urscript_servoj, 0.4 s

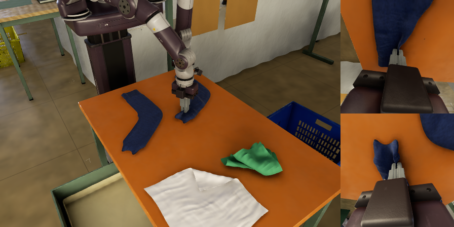R joints -26 82 12 42 0 44 88, 538 44 814, 1 0 -100, -89 -46 -1, 3. L joints -4 48 37 102 3 -7 -5, 339 173 814, 0 1 -100, -9 -100 -1, 4. Torso joints 803. Base. Camera 1256 -466 1481, -67 41 -62, 54 84 -3
servoj([-0.4521, 1.4239, 0.2063, 0.7293, 0.0008, 0.7708, 1.5437]) # right
rq_move(247) # right
servoj([-0.0652, 0.8400, 0.6500, 1.7798, 0.0590, -0.1276, -0.0825]) # left
rq_move(245) # left
set_torso([0.803])
set_base([0.000, 0.000, 0.0000])

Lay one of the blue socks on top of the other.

servoj([-0.4017, 1.2100, 0.2746, 0.8931, 0.0013, 0.7513, 1.4772]) # right
rq_move(255) # right
servoj([-0.1633, 0.6678, 0.6148, 1.8974, 0.0689, -0.0369, 0.0225]) # left
rq_move(255) # left
set_base([0.000, 0.000, 0.0001])
